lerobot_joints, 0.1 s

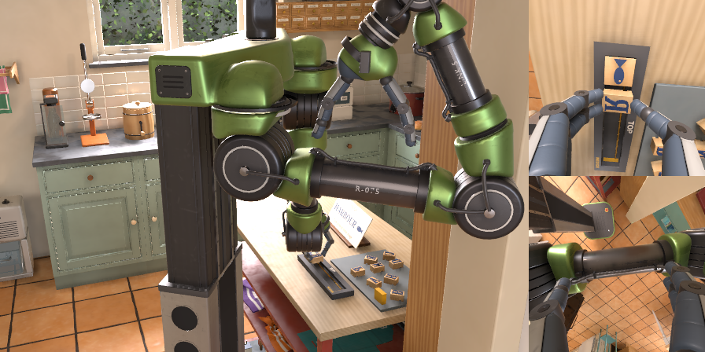R joints -1 78 129 -1 113 1, 263 -215 1559, 0 0 -100, 100 0 0, 126, tips 0 -75 146, 12 74 147, -12 74 147. L joints 104 3 89 37 -79 107, 40 648 876, -2 -1 -100, 83 56 -2, 37, tips 0 27 145, 12 -27 146, -12 -26 146. Torso joints 760. Base. Camera 342 -1084 1791, -26 91 -33, 96 27 -1
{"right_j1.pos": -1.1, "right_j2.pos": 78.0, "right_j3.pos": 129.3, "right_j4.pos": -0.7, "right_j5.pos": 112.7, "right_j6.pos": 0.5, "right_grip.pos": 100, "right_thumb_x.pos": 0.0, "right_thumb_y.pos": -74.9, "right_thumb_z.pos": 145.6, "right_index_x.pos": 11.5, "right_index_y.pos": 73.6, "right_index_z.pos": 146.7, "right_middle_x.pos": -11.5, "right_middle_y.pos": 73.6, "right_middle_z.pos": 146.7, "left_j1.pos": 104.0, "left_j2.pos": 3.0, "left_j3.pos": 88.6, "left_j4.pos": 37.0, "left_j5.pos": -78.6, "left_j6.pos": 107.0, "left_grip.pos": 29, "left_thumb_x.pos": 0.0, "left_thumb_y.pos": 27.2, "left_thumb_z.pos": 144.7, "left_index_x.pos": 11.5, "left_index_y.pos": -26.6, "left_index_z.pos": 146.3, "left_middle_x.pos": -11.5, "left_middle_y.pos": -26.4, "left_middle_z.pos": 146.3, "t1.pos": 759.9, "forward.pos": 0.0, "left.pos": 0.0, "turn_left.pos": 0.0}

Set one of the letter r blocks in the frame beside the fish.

{"right_j1.pos": -1.1, "right_j2.pos": 78.0, "right_j3.pos": 129.3, "right_j4.pos": -0.7, "right_j5.pos": 112.7, "right_j6.pos": 0.5, "right_grip.pos": 100, "right_thumb_x.pos": 0.0, "right_thumb_y.pos": -74.8, "right_thumb_z.pos": 145.6, "right_index_x.pos": 11.5, "right_index_y.pos": 73.6, "right_index_z.pos": 146.8, "right_middle_x.pos": -11.5, "right_middle_y.pos": 73.6, "right_middle_z.pos": 146.8, "left_j1.pos": 104.1, "left_j2.pos": 3.5, "left_j3.pos": 86.8, "left_j4.pos": 37.2, "left_j5.pos": -77.6, "left_j6.pos": 106.0, "left_grip.pos": 17, "left_thumb_x.pos": 0.0, "left_thumb_y.pos": 13.2, "left_thumb_z.pos": 140.7, "left_index_x.pos": 11.5, "left_index_y.pos": -14.6, "left_index_z.pos": 143.4, "left_middle_x.pos": -11.5, "left_middle_y.pos": -14.4, "left_middle_z.pos": 143.3, "t1.pos": 759.9, "forward.pos": 0.2, "left.pos": 0.0, "turn_left.pos": 0.0}
